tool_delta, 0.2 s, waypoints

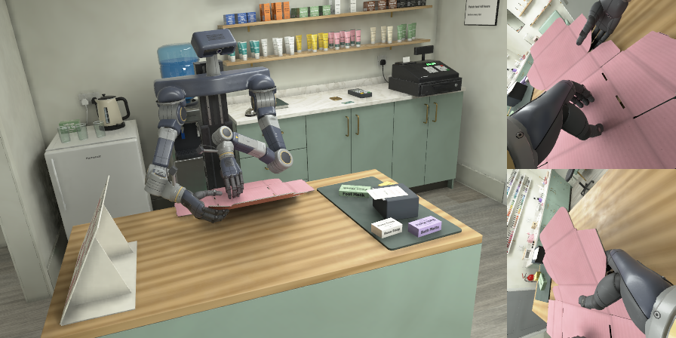R -165 623 1339, 90 18 41, 27 50 -82, 64, tips 15 9 125, 21 89 125, 4 87 125, -12 87 122, -27 87 110. L -154 677 1539, 0 100 -5, -26 5 96, 50, tips 15 -14 124, 20 -79 125, 4 -79 124, -12 -80 122, -27 -82 109. Base. Camera 1555, -3 35 93, 100 8 0

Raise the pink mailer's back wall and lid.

R490479504503496496499t500499500i501495499m500499500r500499500l499503499 L499503514497498501503t500500500i501497501m500498502l500500500 B500500500
